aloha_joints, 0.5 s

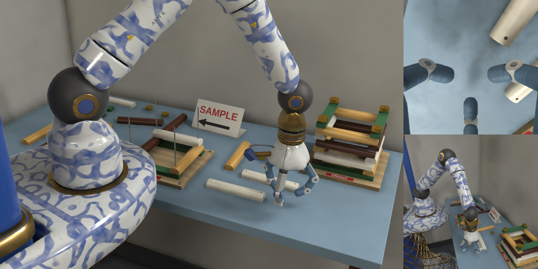R joints 25 43 -18 110 25 31 -73, 395 -277 833, 0 1 -100, 98 21 0, 43, tips 0 -29 132, 26 15 133, -26 15 133. Torso joints 563. Base. Camera -441 -683 1463, 70 55 -46, 61 -79 0
[0.440, 0.752, -0.316, 1.922, 0.431, 0.542, -1.267, 0.30, 0.000, -0.029, 0.132, 0.026, 0.015, 0.133, -0.026, 0.015, 0.133, 0.563, 0.000, 0.000, 0.000]

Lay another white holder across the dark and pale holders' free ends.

[0.438, 0.751, -0.316, 1.923, 0.431, 0.539, -1.266, 0.31, 0.000, -0.029, 0.132, 0.026, 0.015, 0.133, -0.026, 0.015, 0.133, 0.563, -0.002, 0.026, 0.000]
